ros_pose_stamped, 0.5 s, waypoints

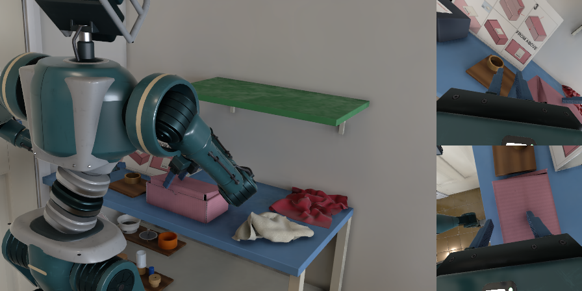R 451 55 106, 4 51 -86, 100 -2 3, 71. L 417 275 113, 95 11 -30, 22 -91 36, 26. Base. Camera -759 -839 726, 81 49 -31, 53 -85 5
right_pose: {position: {x: 0.4509, y: 0.0555, z: 0.1057}, orientation: {x: -0.685, y: -0.678, z: -0.199, w: 0.175}}
right_gripper: {position: 0.0714}
left_pose: {position: {x: 0.4174, y: 0.2751, z: 0.1134}, orientation: {x: 0.781, y: 0.198, z: 0.588, w: 0.079}}
left_gripper: {position: 0.0263}
base: {forward: 0.0000, left: 0.0000, turn_left: 0.000}

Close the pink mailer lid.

right_pose: {position: {x: 0.4472, y: 0.0552, z: 0.0883}, orientation: {x: -0.697, y: -0.666, z: -0.152, w: 0.219}}
right_gripper: {position: 0.0741}
left_pose: {position: {x: 0.4184, y: 0.3954, z: 0.1097}, orientation: {x: 0.714, y: 0.413, z: 0.541, w: 0.163}}
